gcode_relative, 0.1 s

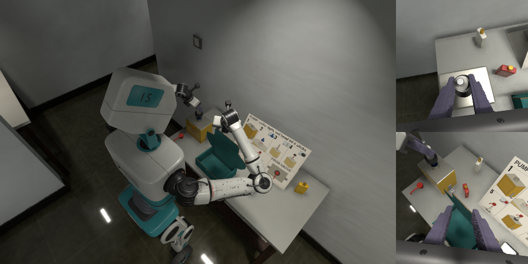R 468 -93 357, 36 35 -86, 56 -82 -10, 42. L 576 183 252, 50 -5 -87, -11 -99 0, 29. Base. Camera -198 -530 1252, 47 44 -76, 68 -73 0

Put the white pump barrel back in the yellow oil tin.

T2 G91 G1 X0.1 Y0.1 Z-2.2 A0.0 B0.0 C0.0 S0.4
